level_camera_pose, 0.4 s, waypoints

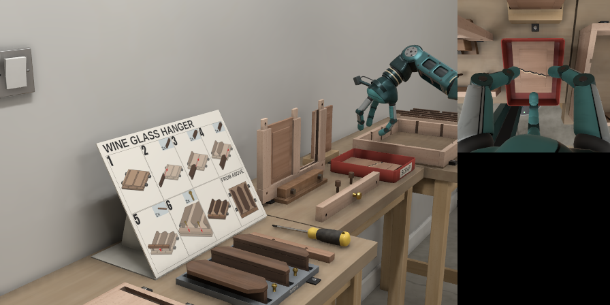R 442 431 1873, -23 96 17, 89 14 42, 57, tips 0 -36 153, 32 18 153, -32 19 153. Base. Camera 574, 0 26 96, 100 1 0
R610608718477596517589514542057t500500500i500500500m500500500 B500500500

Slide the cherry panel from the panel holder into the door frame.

R596591729474595519589516542044t500506500i494497500m505497500
